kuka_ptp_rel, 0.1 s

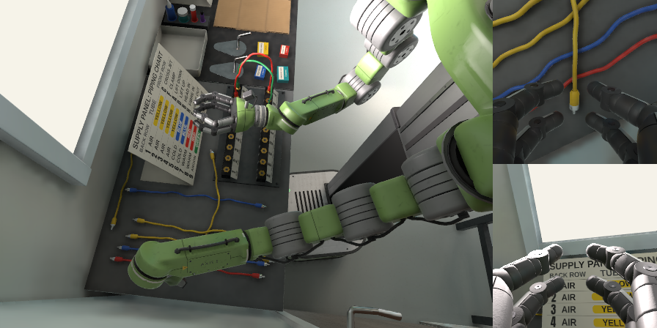R joints -28 -38 34 113 96 37 -26, 526 -106 1092, 99 -5 14, -4 -99 -10, 22, tips 19 -19 147, 18 19 147, -18 19 147, -18 -19 147. L joints 8 39 7 59 54 -137 2, 622 263 866, -4 -4 -100, -73 68 0, 22, tips 18 19 147, 18 -19 146, -18 -19 147, -18 19 147. Torso joints 710. Base. Camera 460 336 1776, -6 -38 -92, -100 9 3

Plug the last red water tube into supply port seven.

R: PTP_REL {A1 0.03, A2 0.03, A3 0.03, A4 -0.05, A5 0.06, A6 -0.02, A7 -0.04}
R: GRIP(22.1)
L: PTP_REL {A1 -0.02, A2 0.45, A3 -1.96, A4 -0.72, A5 -2.81, A6 4.01, A7 -2.85}
